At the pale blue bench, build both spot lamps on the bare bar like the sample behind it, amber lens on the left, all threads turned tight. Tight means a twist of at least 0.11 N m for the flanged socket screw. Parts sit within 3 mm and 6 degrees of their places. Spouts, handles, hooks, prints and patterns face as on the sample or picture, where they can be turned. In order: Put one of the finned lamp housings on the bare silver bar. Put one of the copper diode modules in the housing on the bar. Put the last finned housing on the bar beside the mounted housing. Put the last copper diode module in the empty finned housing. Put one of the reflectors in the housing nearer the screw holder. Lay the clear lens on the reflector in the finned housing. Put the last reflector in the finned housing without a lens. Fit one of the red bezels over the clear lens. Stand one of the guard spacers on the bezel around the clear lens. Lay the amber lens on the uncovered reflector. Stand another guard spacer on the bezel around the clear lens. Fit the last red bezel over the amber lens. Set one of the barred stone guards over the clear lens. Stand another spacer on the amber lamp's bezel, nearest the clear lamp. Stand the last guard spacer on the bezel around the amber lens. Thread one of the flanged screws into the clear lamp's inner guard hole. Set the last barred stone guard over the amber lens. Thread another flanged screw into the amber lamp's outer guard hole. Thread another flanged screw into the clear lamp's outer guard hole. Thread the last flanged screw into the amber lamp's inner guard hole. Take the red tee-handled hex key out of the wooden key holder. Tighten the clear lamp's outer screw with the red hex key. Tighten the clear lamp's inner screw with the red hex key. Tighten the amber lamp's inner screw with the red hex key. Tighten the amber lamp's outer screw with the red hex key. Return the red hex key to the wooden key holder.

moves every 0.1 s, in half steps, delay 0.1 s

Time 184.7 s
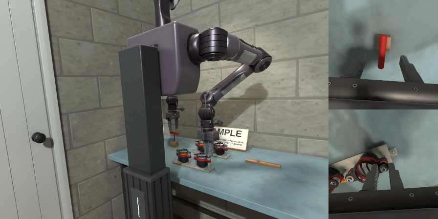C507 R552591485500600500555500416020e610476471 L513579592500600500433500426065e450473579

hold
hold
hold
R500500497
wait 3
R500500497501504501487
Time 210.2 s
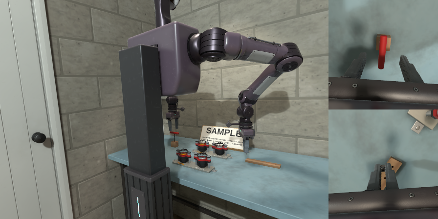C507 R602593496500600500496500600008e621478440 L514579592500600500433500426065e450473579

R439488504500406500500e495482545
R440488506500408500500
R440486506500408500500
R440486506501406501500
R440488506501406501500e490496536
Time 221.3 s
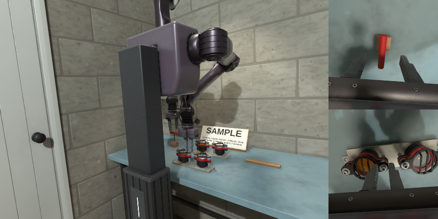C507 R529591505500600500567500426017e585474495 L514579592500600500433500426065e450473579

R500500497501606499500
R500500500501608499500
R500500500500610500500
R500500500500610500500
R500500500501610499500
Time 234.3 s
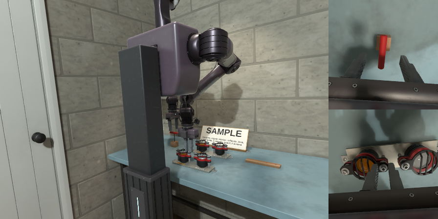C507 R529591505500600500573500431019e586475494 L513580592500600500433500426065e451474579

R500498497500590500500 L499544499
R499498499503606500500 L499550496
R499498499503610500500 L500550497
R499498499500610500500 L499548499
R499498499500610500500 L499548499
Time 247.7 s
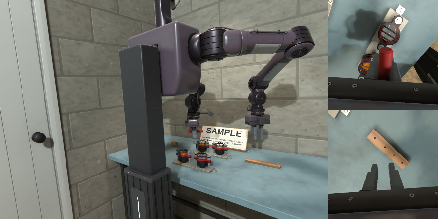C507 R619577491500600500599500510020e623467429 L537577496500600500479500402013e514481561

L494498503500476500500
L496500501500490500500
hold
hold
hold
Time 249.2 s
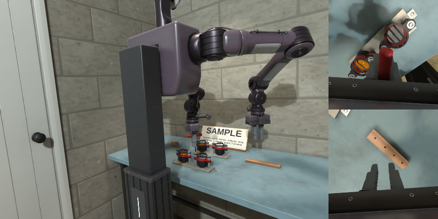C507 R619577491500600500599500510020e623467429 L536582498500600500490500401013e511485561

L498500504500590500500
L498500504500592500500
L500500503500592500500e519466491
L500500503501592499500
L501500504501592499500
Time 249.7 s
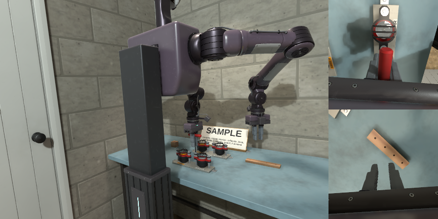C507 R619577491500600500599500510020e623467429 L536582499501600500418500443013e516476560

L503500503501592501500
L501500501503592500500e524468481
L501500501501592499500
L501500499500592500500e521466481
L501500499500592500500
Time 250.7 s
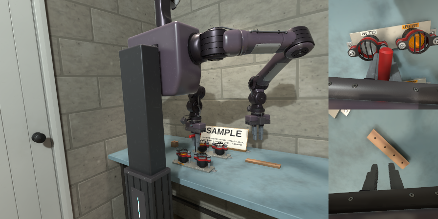C507 R619577491500600500600500510020e623467429 L538582498500600500459500591013e524464552

L500500494499592499500
L500500494500592500500e497508503
L500500494501592499500e497514506
Re500500506 L497500494499592499500e496510504
L497500494499592499500e500500500
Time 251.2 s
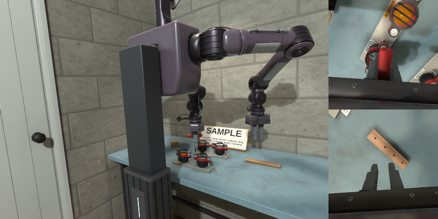C507 R619577491500600500599500510020e623467429 L538582497499600500544500590013e524465552

L496500496499592499500e500500503
Re498504504 L494500497499594499500e496506504
L494500497499594499500e497502506
L493500498500592500500e500500503
Re501500507 L492500500501592499500e500498500
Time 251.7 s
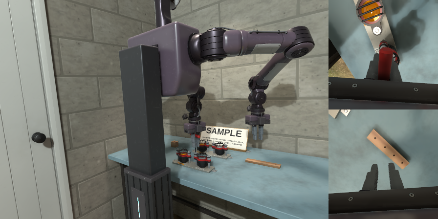C507 R619577491500600500600500510020e623467429 L537582496500600500597500524013e524466552

L492500500500592500500e498500504
Re498498504 L491500502500592500500e499498501
L491500502500594500500e507484493
L491500502501594501500
L491498502503586500500
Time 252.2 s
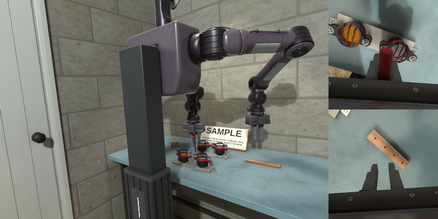C507 R619577491500600500599500510020e623467429 L536582496500600500581500441013e526462550

L491498502501554499500
L493498501500520500500
hold
hold
L496498498501474501500
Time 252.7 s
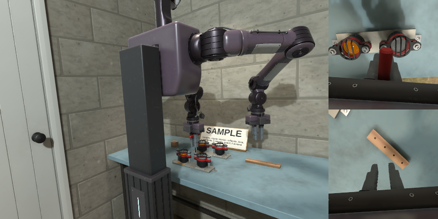C507 R619577491500600500600500510020e623467429 L536582497501600500564499423013e527460549

L497498497501452501500
L497488500500464500500
L497478500499484499500
L497474500499486499500
L499474499500478500500
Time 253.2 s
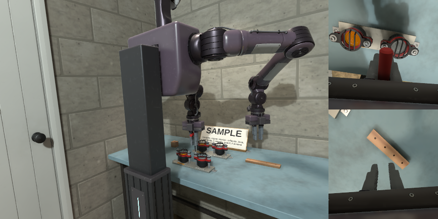C507 R619577491500600500599500510020e623467429 L536578496501600500583500443013e525460551

L497484500500458500500
L497494500500436500500
L497498500500420500500
L499498501500410500500
L497500500500404500500
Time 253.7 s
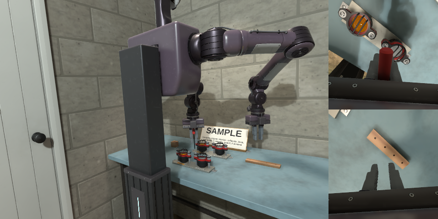C507 R619577491500600500600500510020e623467429 L536576497500600500600500503013e522465555

L497500500500404500500
L497500500500404500500
L497500500501404499500
L497498500501404499500
L497498500500404500500
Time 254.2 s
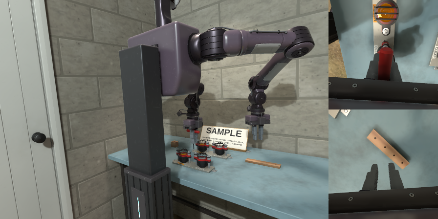C507 R619577491500600500599500510020e623467429 L536576497500600500558500581013e517474559

L497500500499404499500
L496500501501404499500
L496498501500404500500
L497498500500404500500e490516504
L497500500500404500500e501496499
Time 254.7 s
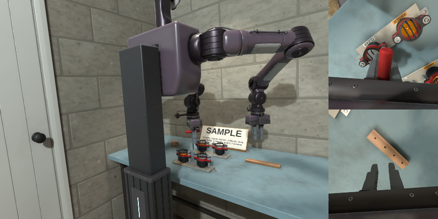C507 R619577491500600500599500510020e623467429 L535576497500600500471500596013e513481561

L499500499500404500500
L497498500500404500500e501492501
L496498501500404500500e501492501
L496498501500404500500e496504501
L496500501500404500500e499498501
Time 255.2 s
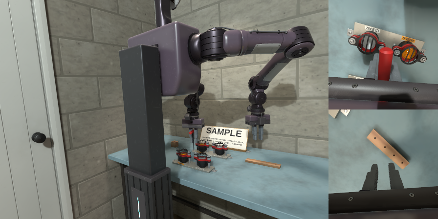C507 R619577491500600500599500510020e623467429 L535576497500600500407500536013e513481561

L497500500500404500500
L497498500500404500500e500498500
L496498501500404500500e501494499
L497498500500404500500e497500503
L496500498500404500500e501498499
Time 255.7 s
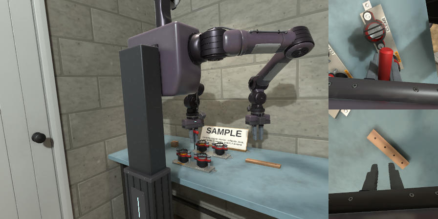C507 R619577491500600500599500510020e623467429 L535576497500600500415500448013e513480561

L497500500500404500500
L497498500500404500500e500498500
L496498501500406500500e501492501
L497498500500418500500
L497500500500434500500
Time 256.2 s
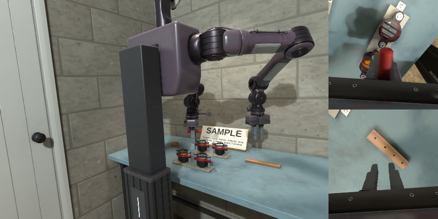C507 R619577491500600500599500510020e623467429 L535576497500600500485500401013e513481561

L497500500500456500500
L497498500500476500500e497500503
L497498500500490500500
hold
hold
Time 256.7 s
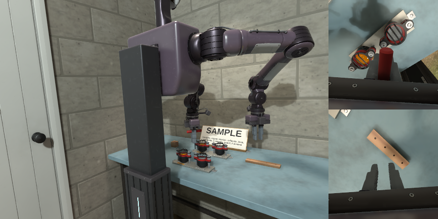C507 R619577491500600500599500510020e623467429 L535576497500600500508500400013e512482562

hold
L499508501
L501516501
L500518500
L499516499
L497514500
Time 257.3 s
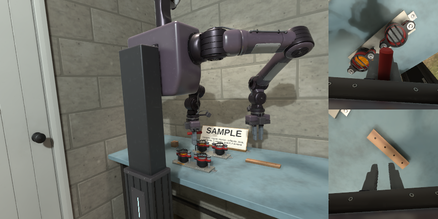C507 R619577491500600500599500510020e623467429 L536580497500600500507500400013e512484561

L497510500
L497506500
L499504499500506497500
L499504501499538499500
L500504503500574500500e511476501
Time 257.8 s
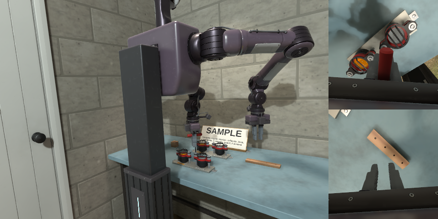C507 R619577491500600500599500510020e623467429 L536582498500600500502500400013e512484561

L500504503500590500500
L500500503500592500500
L501500501499592499500e516464497
L501500501499594499500
L501500501499594499500
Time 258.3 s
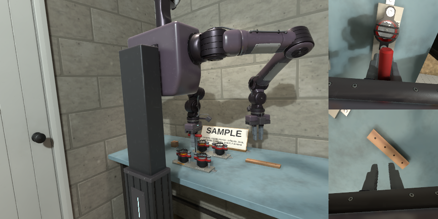C507 R619577491500600500599500510020e623467429 L536582498500600500427499432013e516476559

L501500501500594500500
L501500501500594500500e522462483
L501500499499594499500
L501500499499594499500
L500500497500594500500
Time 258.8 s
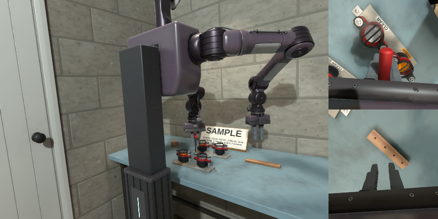C507 R619577491500600500599500510020e623467429 L537582499499600499400499505013e521468556

L502500496500594500500e515482484
L500500494499596499500e509490492
L497498500500500500500e500498500
Le500500503
hold
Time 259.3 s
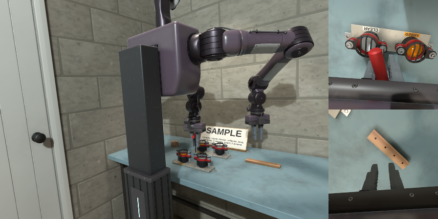C507 R619577491500600500599500510020e623467429 L538582498499600499412500548014e523465554

hold
hold
L499500499500506500500
L497500500500476500500
L494498500500446500500
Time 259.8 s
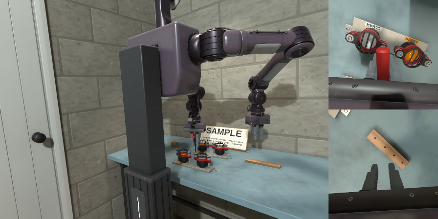C507 R619577491500600500599500510020e623467429 L537582499499600500408499539014e522466554

L494488500500458500500
L496478501500484500500
L496474501500488500500
L493474501500476500500
L490484504500456500500
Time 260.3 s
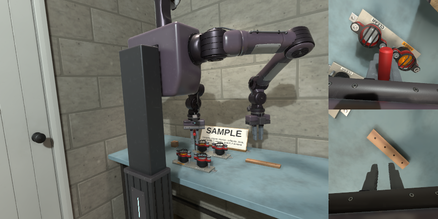C507 R619577491500600500600500510020e623467429 L537577499499600499401499513013e519466558

L485494508501436499500e482514516
L481500509501420499500e479520519
L480500510500410500500e475520520
L478500509500406500500
L480498510500404500500
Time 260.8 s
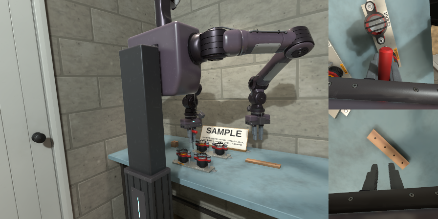C507 R619577491500600500599500510020e623467429 L533577501500600500419500441013e513471563

L480498510500404500500
L480500510500406500500e471524516
L481500509501418499500e477518513
L484498506500434500500e478514512
L490498504500456500500e485508508
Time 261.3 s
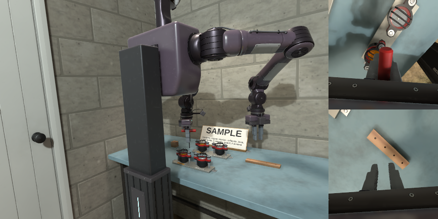C507 R619577491500600500599500510020e623467429 L528577504500600500481500402013e507477567

L493500501500476500500
L496500501500490500500
hold
hold
hold
L499506499
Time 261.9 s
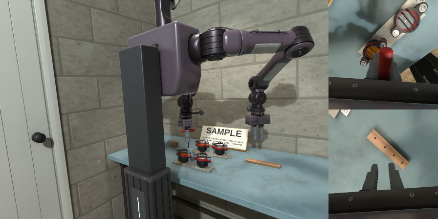C507 R619577491500600500599500510020e623467429 L528577504500600500498500400013e505478568

L500516500
L500520500
L497518500
L496512498
L497508500
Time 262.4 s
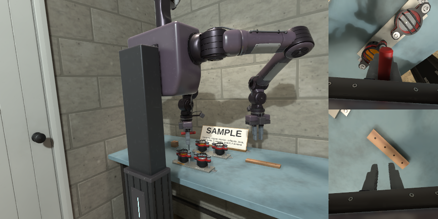C507 R619577491500600500599500510020e623467429 L528581504500600500498500400013e505481567

L497506500
L497506500500504500500
L497504500499536499500
L499504501499572499500e511478498
L500500503500588500500
